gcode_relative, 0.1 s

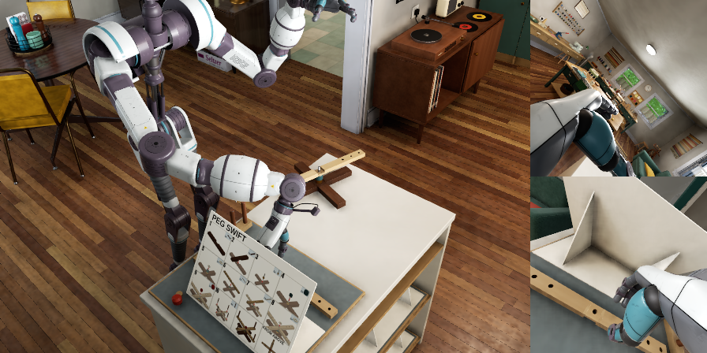R 842 -259 75, 0 -1 -100, -9 -100 1, 44, tips 21 26 153, 34 90 155, 10 91 154. L 518 488 562, 68 -72 -12, -73 -68 -3, 119, tips 21 14 152, 30 -130 154, 6 -130 154. Base. Camera 1613 -1043 1329, -54 55 -64, 74 67 -6

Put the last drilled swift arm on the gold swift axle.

T1 G91 G1 X-0.3 Y-0.6 Z-1.9 A0.0 B0.0 C0.0 S44.6
